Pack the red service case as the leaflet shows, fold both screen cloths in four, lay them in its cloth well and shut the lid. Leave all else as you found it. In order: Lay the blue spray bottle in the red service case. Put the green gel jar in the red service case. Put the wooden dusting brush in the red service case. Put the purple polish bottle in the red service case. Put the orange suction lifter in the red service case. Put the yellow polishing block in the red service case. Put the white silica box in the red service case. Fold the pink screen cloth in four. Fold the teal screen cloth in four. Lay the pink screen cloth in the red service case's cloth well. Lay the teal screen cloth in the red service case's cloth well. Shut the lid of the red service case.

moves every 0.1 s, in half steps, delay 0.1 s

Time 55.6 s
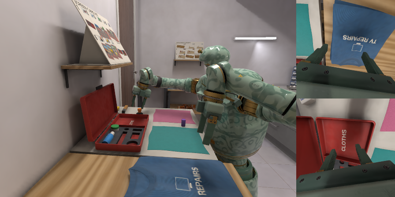C514 R484579508474597498596526510055e518549573 L546569382481598494486491401096e611541344

R555478566482566493500
R555478568482566493500
R555480568482568493500
R553480566484566493500
R551480564486564493500
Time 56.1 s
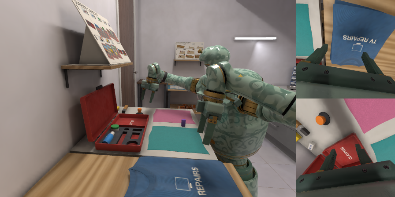C514 R499573526478597496583517448055e532541592 L546569382481598494486491401096e611541344

R542484550488552492500
R529488535492538494500
R517494519496522496500
R506498508
hold
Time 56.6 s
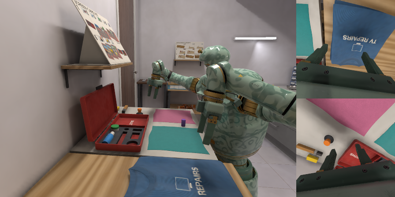C514 R507570536481598495560508420055e544539602 L546569382481598494486491401096e611541344

hold
hold
B499498508
B496493524
B493487542
B490483553
